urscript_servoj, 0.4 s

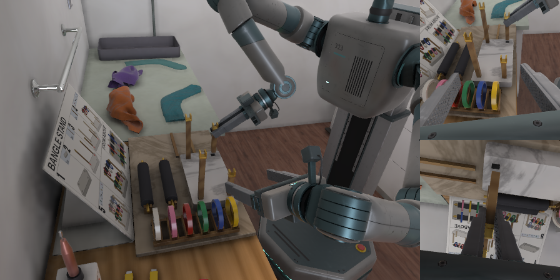R joints 115 6 -135 135 -132 92 -25, 576 -119 137, 79 -26 -56, 31 95 0, 14. L joints 58 31 -22 69 -75 102 -63, 692 200 218, -10 -88 -47, -99 11 0, 100. Torso joints 656. Base. Camera 1072 590 682, -46 -69 -56, -85 53 4
servoj([2.0110, 0.1031, -2.3513, 2.3607, -2.3047, 1.6135, -0.4342]) # right
rq_move(227) # right
servoj([1.0203, 0.5329, -0.3824, 1.2063, -1.3147, 1.7769, -1.1047]) # left
rq_move(56) # left
set_torso([0.656])
set_base([0.000, 0.000, 0.0000])

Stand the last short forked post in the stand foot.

servoj([1.9680, 0.0956, -2.3703, 2.3397, -2.3266, 1.6187, -0.4200]) # right
rq_move(254) # right
